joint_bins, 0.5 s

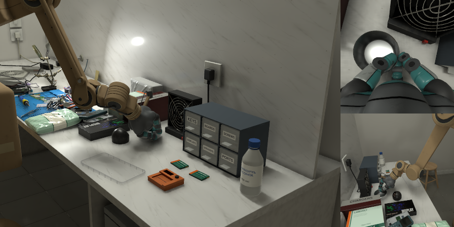R joints 50 70 156 37 65 41, 553 -434 785, 69 3 -72, -11 -98 -14, 7, tips 0 -12 120, 12 7 121, -13 8 122. Torso joints 128. Camera -198 -1460 1279, 59 74 -32, 78 -62 1

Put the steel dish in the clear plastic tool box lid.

129 112 121 129 129 127 15 128 139 117 115 121 112 140 121 113 128
